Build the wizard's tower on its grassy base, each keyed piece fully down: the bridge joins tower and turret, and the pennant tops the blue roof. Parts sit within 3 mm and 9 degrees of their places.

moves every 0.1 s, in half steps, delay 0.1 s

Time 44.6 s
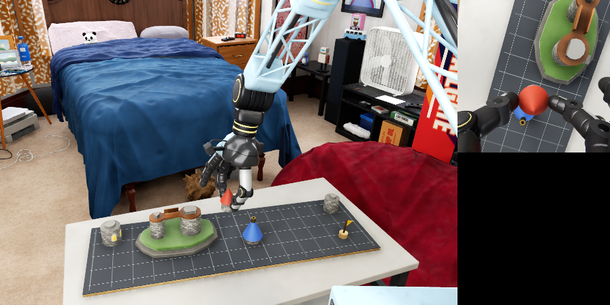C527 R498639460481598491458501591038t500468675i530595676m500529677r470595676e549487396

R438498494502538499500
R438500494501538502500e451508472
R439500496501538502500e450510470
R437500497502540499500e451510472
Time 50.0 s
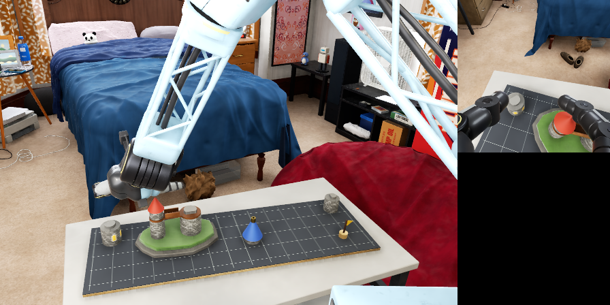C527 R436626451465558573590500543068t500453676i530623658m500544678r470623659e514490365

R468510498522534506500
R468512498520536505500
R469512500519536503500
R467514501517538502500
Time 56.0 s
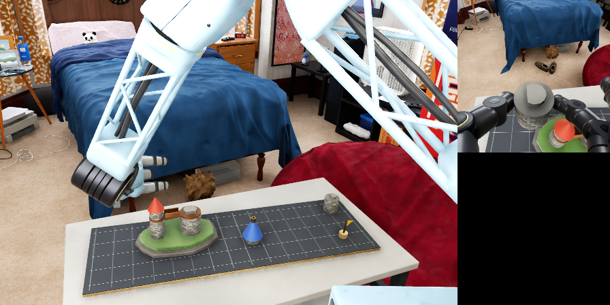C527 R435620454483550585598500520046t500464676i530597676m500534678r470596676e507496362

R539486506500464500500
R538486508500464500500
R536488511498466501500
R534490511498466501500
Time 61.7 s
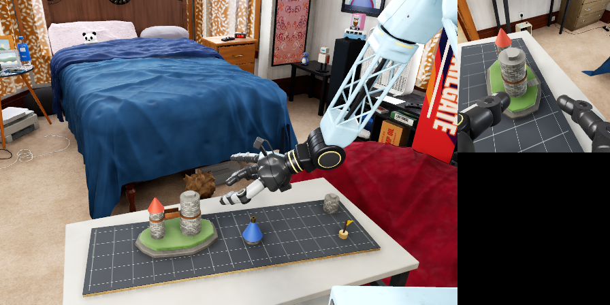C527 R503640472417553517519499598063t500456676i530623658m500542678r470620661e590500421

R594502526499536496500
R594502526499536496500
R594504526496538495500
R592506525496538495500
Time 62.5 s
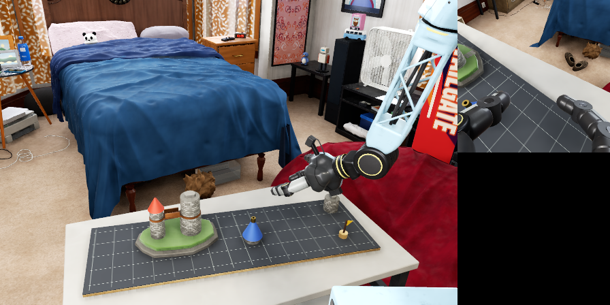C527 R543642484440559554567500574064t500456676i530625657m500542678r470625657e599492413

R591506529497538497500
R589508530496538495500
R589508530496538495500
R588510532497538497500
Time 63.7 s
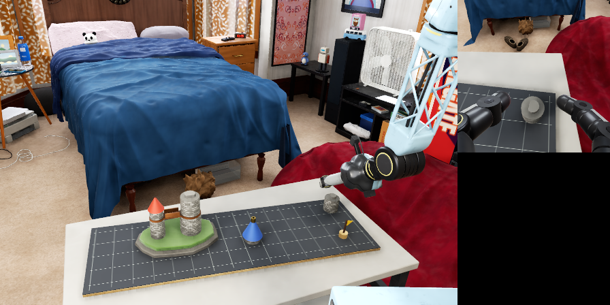C527 R581647497478564574596500529064t500456676i530625657m500542678r470625657e598492414

R498516507m500499500
R497532511t500503500i500499501m500494499r500498501
R497550513t500501500i500499500m500499500r500500499
R499554513r500501499
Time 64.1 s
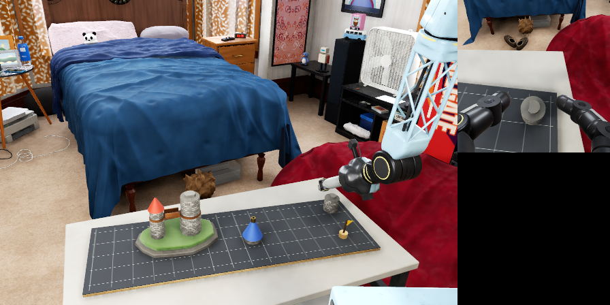C527 R581652498478564574596500529060t500457676i530624657m500540678r470623658e597495416

R500558506i500502498
R499556502
R498544501
R500528500e491524519
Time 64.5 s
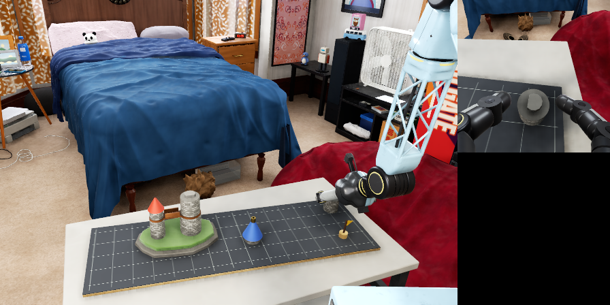C527 R581664500478564574596500529061t500457676i530622659m500541678r470625656e597505424

R500512500
hold
R499500498
hold
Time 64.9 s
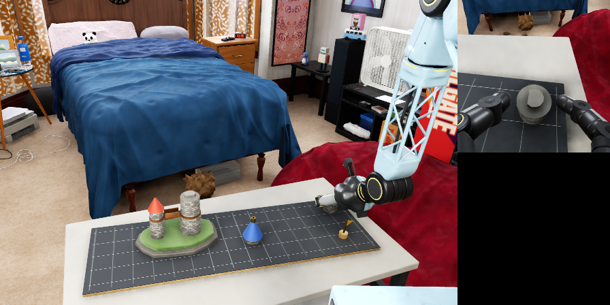C527 R581666500478564574596500528061t500457676i530623659m500541678r470625657e596509427

Rt500502500i500502498m500498500
Rt500505500m500494500
Rt500509500m500491500
R500500500t500511500i500502498m500489500
Rt500501500m500498500
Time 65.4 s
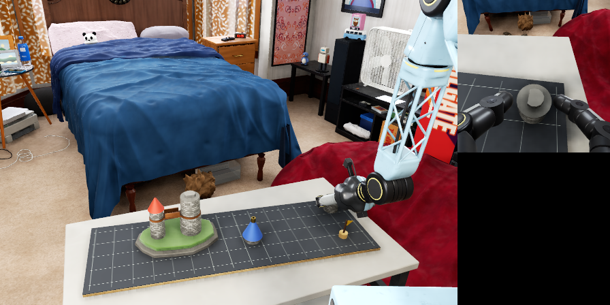C527 R581666499478564574596500528052t500461676i530622659m500536678r470625657e596508427

Rt500504499i500501499m500493498r500497503
Rt500506498i500497502m500489497r500493506
Rt500509498i500493505m500487497r500493506
R500496500i500492506r500492506
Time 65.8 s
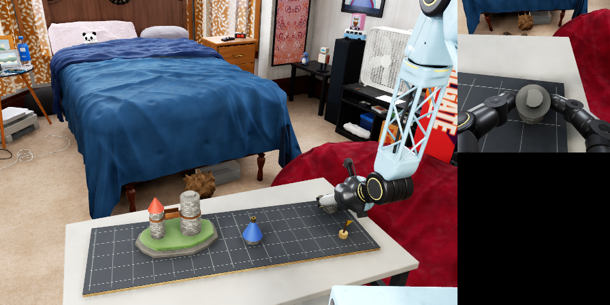C527 R581666499478564574596500528041t500465675i530620662m500530677r470622659e596508427

R500484500i500495503r500492506
R498464499i500499501r500492506
R486434495500494500500i500501499r500492505
R472410489500486500500r500492505
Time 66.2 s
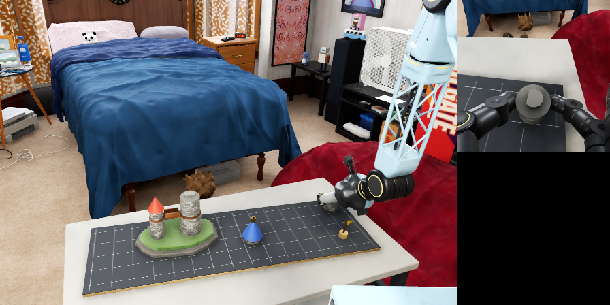C527 R580663499478564574596500528040t500466675i530606671m500529678r470612667e596506425

R454406482500476500500i500501499r500492505
R436416478500468500500r500492505e516434438
R425432475498464501500e517450448
R418442473498460501500e522462459
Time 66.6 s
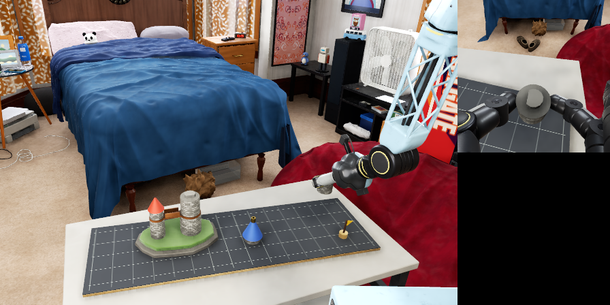C527 R571645496467564570590499543040t500467675i530603673m500529678r470603673e599491412

R418452473501460502500
R418460473501458502500
R416468473499458502500
R416472473498458501500e519496495
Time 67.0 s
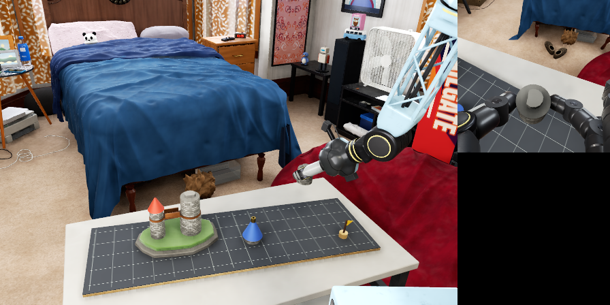C527 R553635490450564558575499566040t500467675i530603673m500529678r470599675e602485405

R416476473500458500500
R414478474501460502500
R415482471499460502500
R416484473499458502500
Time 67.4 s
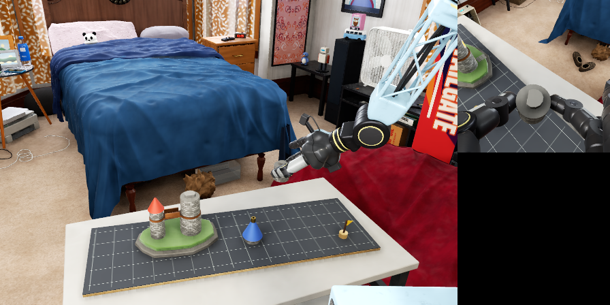C527 R535629484435564542553499585040t500467675i530603673m500529678r470599675e605484405

R414486474498458501500
R412488474498460501500
R412490474501460502500
R412492474501460502500
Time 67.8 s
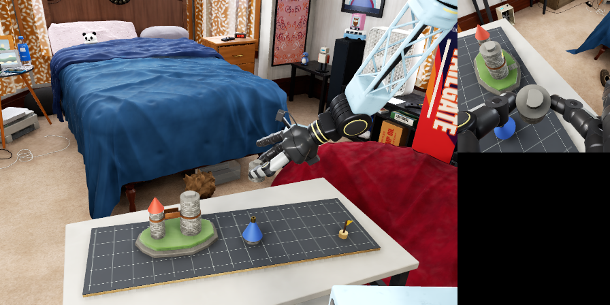C527 R517626478426564521527500596040t500467675i530603673m500529678r470599675e601486408

R414494474500460500500
R412494474500460500500
R412498474500460500500
R412500474498460501500
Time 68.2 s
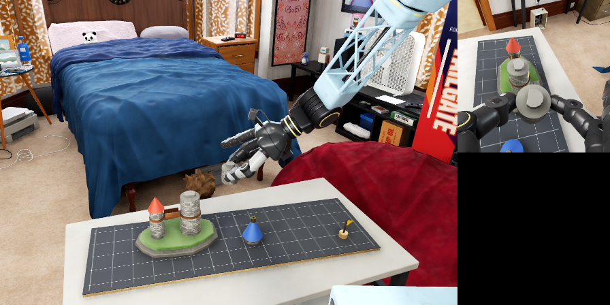C527 R499625473423564499498499600040t500467675i530603673m500529678r470599675e589490412

R412502474498460501500
R414506474501464502500e443540526
R435510481501472502500e458536522
R461510488500482500500e473526516
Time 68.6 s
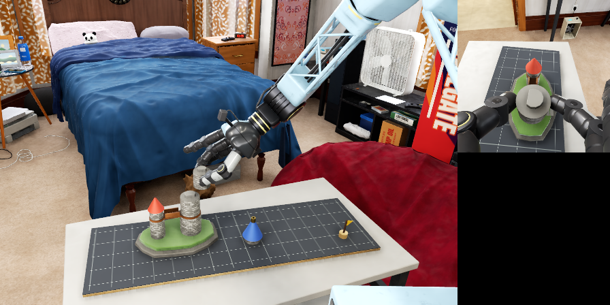C527 R480626467427564477470500595040t500467675i530603673m500529678r470599675e576497417

R484504494
R496500499
hold
hold
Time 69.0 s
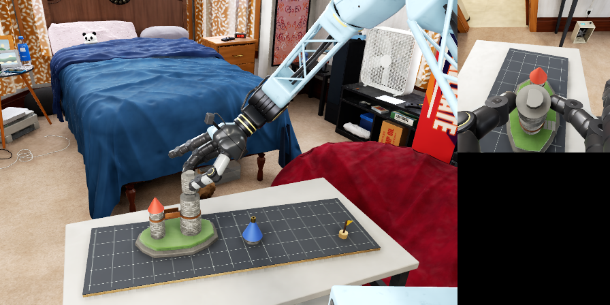C527 R475627465429564471462500593040t500467675i530603673m500529678r470599675e572501419

R498506501
R496510499502498499500
R496514501
R500512500
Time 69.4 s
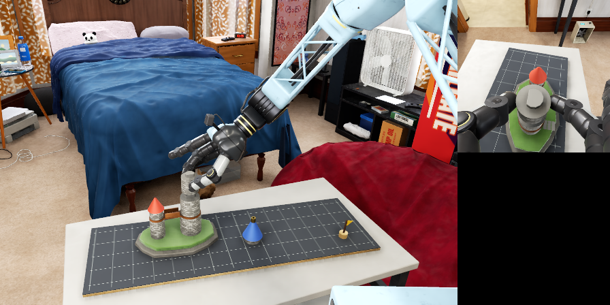C527 R475628465429564471462500592040t500467675i530603673m500529678r470599675e572502420

R502512499
R502512499
R500512500
R500510500
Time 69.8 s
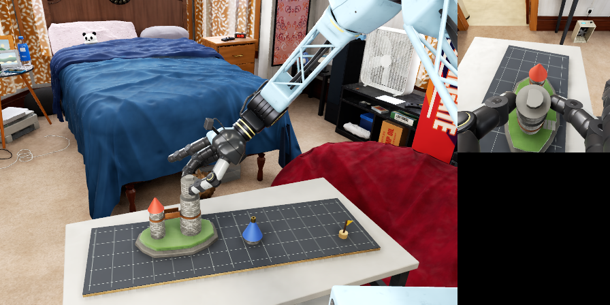C527 R474631465429564471461500592040t500467675i530603673m500529678r470599675e571503421

R502506499
hold
hold
hold
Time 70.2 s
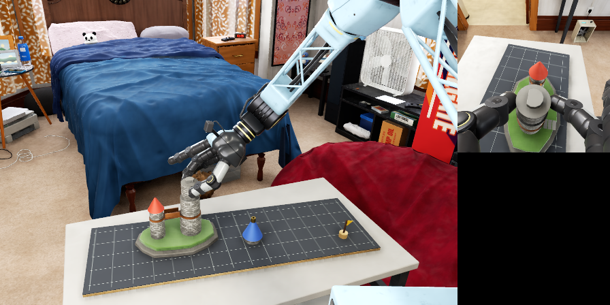C527 R475632465429564471461500592040t500467675i530603673m500529678r470599675e571504421

R500500500t500504499i500503498m500494498
Rt500499500i500501500m500499500
R500498500m500501500
Rt500499500
R500496500t500499500i500500501m500501500
Rt500499500i500500501m500501500r500502499
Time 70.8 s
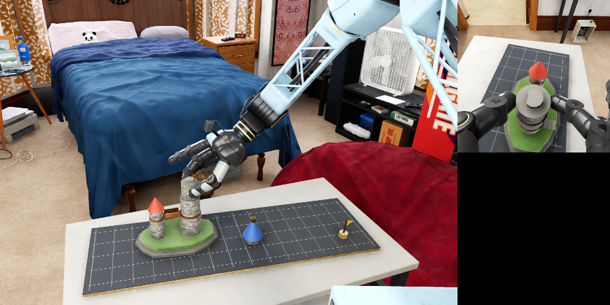C527 R475632465429564471461500592043t500465675i530603673m500531678r470599675e571504421

R507488502t500495500i500503498m500506500r500505497
R518484505t500493500i500512491m500507500r500514491
R554490506501500502500t500495500i500515490m500506500r500515491e535488499
R586502503499502504500i500515488r500515490e557492505
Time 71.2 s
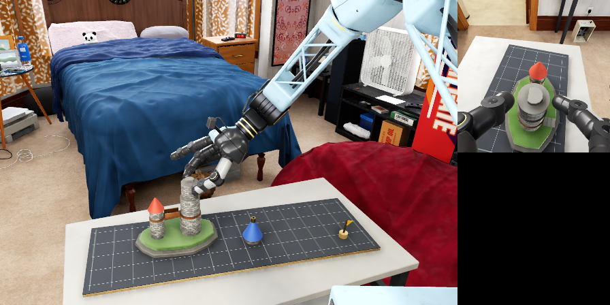C527 R477630466429564471461499592053t500460675i530610669m500537678r470608669e572502420

R606514502497502505500i500511491r500512491e567498509
R606522500497502505500i500507494r500508493e563506512
R603530499497500505500i500504497r500505495e560512515
R603536499495500504500i500502498r500503497e558516515
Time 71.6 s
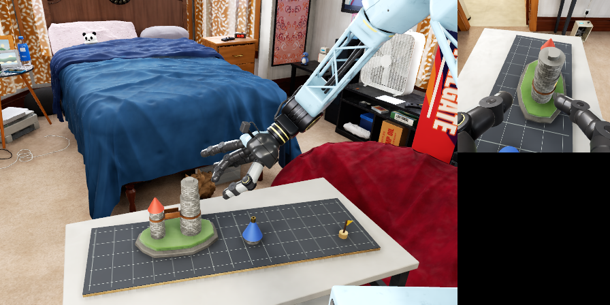C527 R498633466426562472463499593056t500459675i530623658m500539678r470621660e585501421

R601544497495500504500r500503497e557524520
R590550496497502503500r500503497e553530521
R563550495499502502500r500503497
R534544495499500502500i500503497r500503497
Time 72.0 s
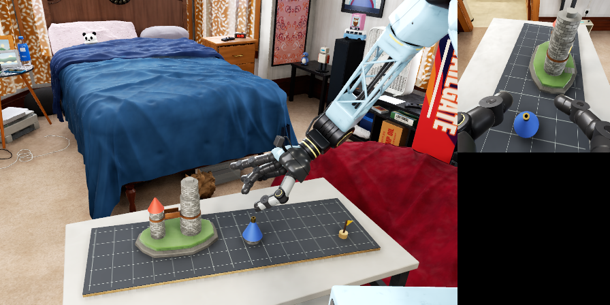C527 R518643465424559471464500593056t500459675i530620661m500539678r470619662e597506425

R512526497i500503497r500503497
R504510499i500503497r500506494
Ri500506494r500507494
hold
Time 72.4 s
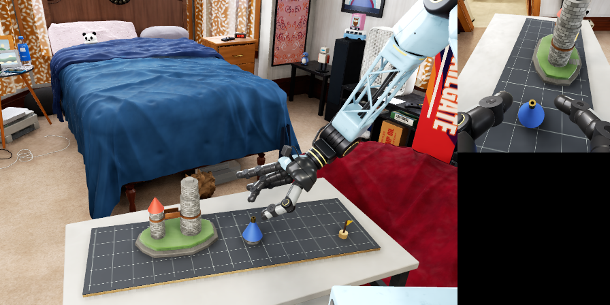C527 R521647465424558471464500593056t500459675i530617663m500539678r470618663e600510428

R498502501t500501500m500498500
R493512496t500505500m500495500
R488524493t500508500m500491500
R486538494t500511500m500490500
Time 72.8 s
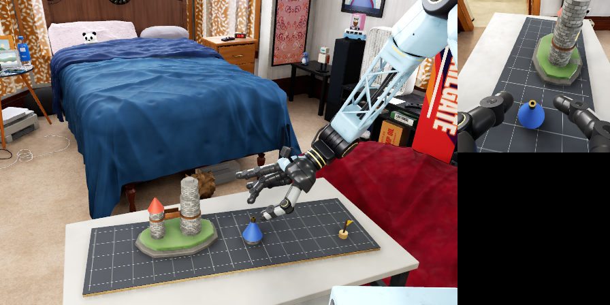C527 R520649464424558471464500593051t500461675i530619662m500536678r470624657e599511428

R490544494t500504500m500498500
R497536497t500503500i500505496m500495499r500499501e504526515
R499522498i500506495m500499500r500500499e507518511
R502510499t500504500m500495500
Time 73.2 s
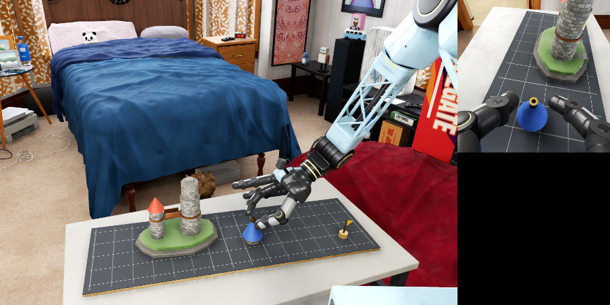C527 R518657463424558470464500593037t500468675i530620661m500529678r470624658e598516432

hold
Rt500504500
Rt500501500m500497499r500504496
Rm500499500r500505495
Rt500503500m500496500
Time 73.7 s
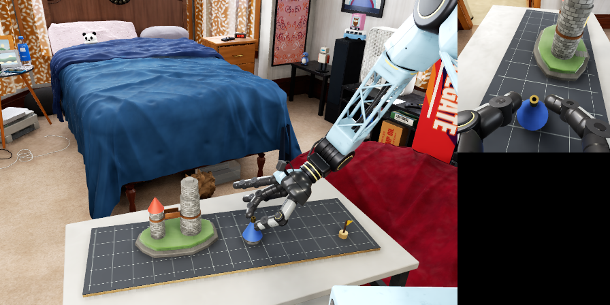C527 R518657463424558471464500593029t500472675i530624657m500524677r470619662e599518432

Rt500504501
Rm500496500
Rt500504500m500496500
Rt500505500m500496501
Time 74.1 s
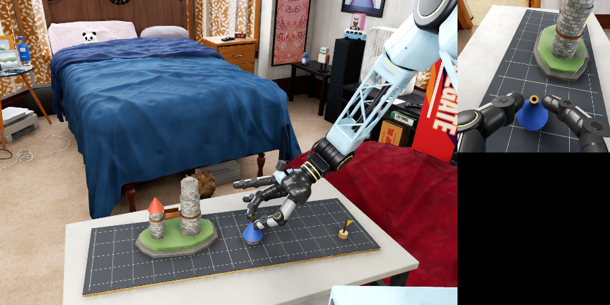C527 R518657463424558471464500593022t500475676i530625657m500520678r470619662e599517432

Rt500506500m500496501
Rt500505500m500495500
Rt500505500m500494500
Rt500505500m500494500
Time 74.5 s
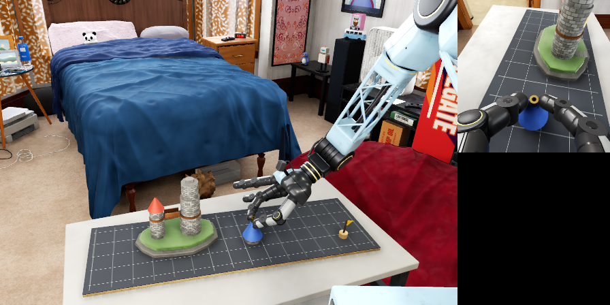C527 R518657463424558471464500593011t500481676i530625657m500515678r470619662e599517432

Rt500501500m500498500
Rt500503499i500499501m500494497r500504496
Rt500506497i500496504m500489494r500501499
Rt500509496i500491507m500486493r500497503
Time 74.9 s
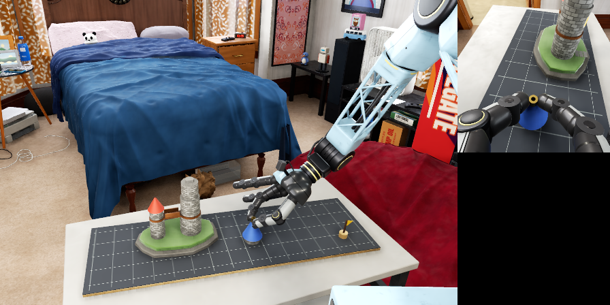C527 R518657463424558471464500593008t500482676i530624658m500513679r470619662e599517432

R500496500i500491507m500487494r500495504
R500484500i500492506m500487495r500494504
R498464501500502500500i500492505r500494504
R496430499500508500500i500492505r500494504
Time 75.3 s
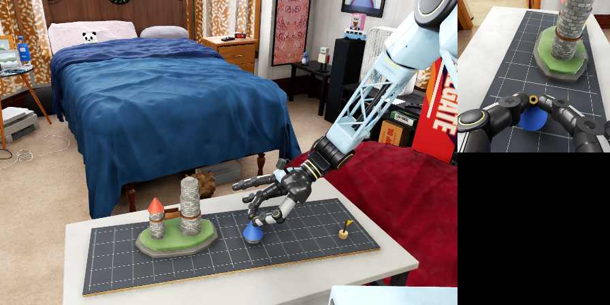C527 R518655463424558471464500593006t500483676i530614666m500513678r470612668e599517432

R493404498500516500500i500492505r500493504e510420445
R488398495500526500500i500492505r500494504e518412435
R484410494500534500500i500492505r500495503e518418435
R480428495500538500500i500492504r500496502
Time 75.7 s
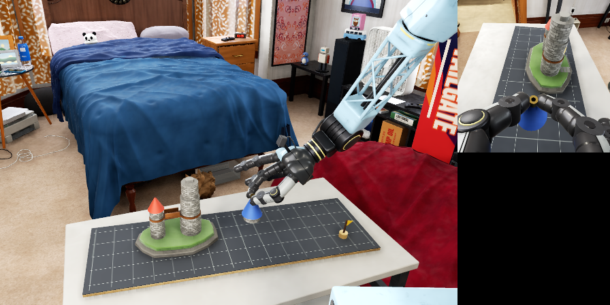C527 R516637463421558482478500598006t500483676i530603672m500513678r470605672e600502422

R480442495500540500500
R479452493501540502500
R480460495501538502500i500497501r500497501
R482466495500538500500
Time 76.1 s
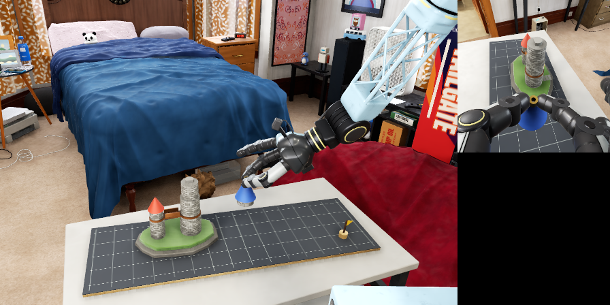C527 R512625463419558505507500600006t500483676i530597675m500513678r470601674e602488409

R480470495500538500500m500486494r500496502e510468462
R481474493500536500500r500496502e499472465
R484478494500532500500e469468461
R482480495500532500500
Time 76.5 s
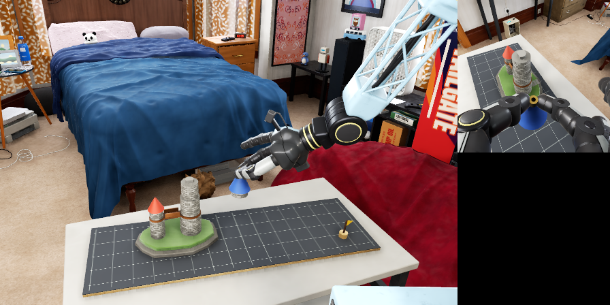C527 R508619462423558526533500595006t500483676i530595676m500513678r470596676e603481401

R480480495502532499500
R482482496502532499500
R481482499502534499500
R479484498500534500500
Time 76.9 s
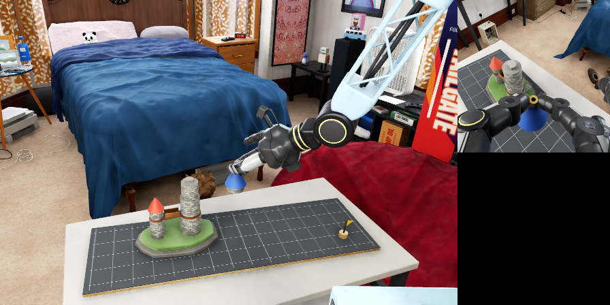C527 R504615462431558543553500585006t500483676i530595676m500513678r470595676e592474392

R479484498500534500500
R481484497502534499500
R479486498502534499500
R479486498502532499500
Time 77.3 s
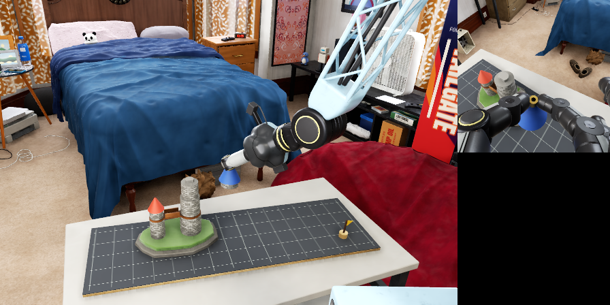C527 R500612462443558558572501570006t500483676i530595676m500513678r470595677e578470384

R479488499502532499500
R479488499501532498500
R477488498501532498500
R477488500502532499500
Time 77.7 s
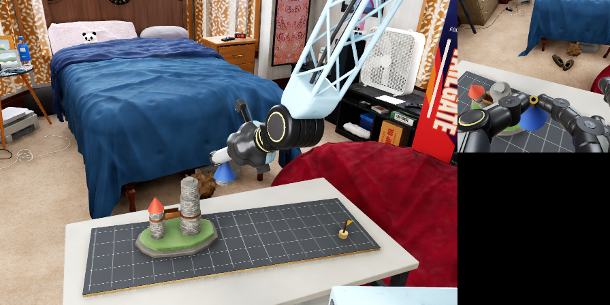C527 R496610461458558569585500552006t500483676i530595676m500513678r470595677e566468375

R477490500502534499500
R477490500502534499500
R475490499502534499500
R476490502502536499500
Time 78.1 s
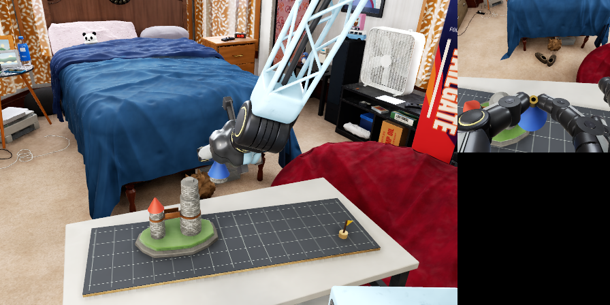C527 R492608461475558577595500531006t500483676i530595676m500513678r470595677e555468369

R474492503500536500500
R471492502501538498500
R471492502501540498500
R471494502502542499500
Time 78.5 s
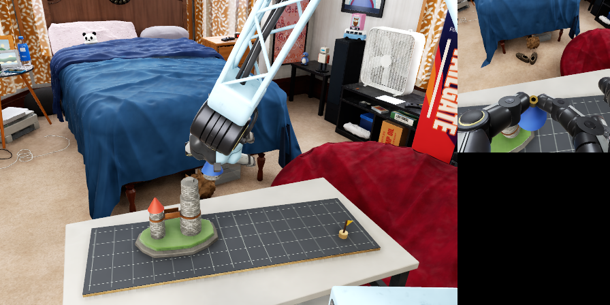C527 R488606461496558581600500505006t500483676i530595676m500513678r470595677e545471365

R472494504502540499500
R472494504501540498500
R472494504499540498500
R472498504500540500500
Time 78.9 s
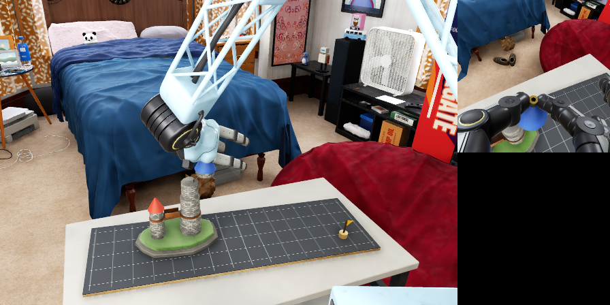C527 R483605462520558579597500476006t500483676i530595676m500513678r470595677e534476366

R472498505502540499500
R472498505502540499500
R472500505502540499500
R476500504502540499500e446554521
